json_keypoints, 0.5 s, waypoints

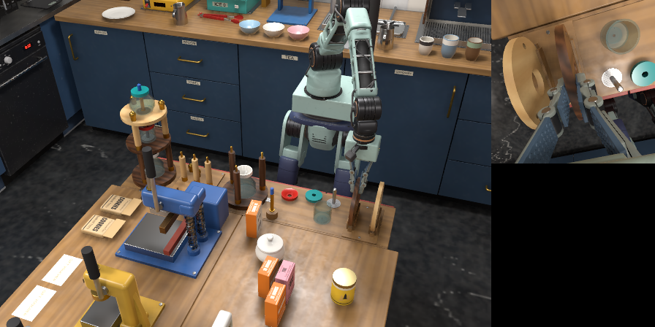R 516 242 148, 0 0 -100, 2 -100 0, 11. Base. Camera 1775 402 1172, -74 -31 -60, -37 93 -3
{"arm": {"points": [516.0, 241.4, 268.5, 516.0, 257.3, 148.5, 516.5, 226.3, 148.4]}, "base": [0.0, 0.0, 0.000]}

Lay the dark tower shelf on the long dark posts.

{"arm": {"points": [515.1, 228.7, 366.4, 515.4, 213.8, 246.9, 515.8, 194.2, 251.0]}, "base": [0.0, 0.1, 0.000]}
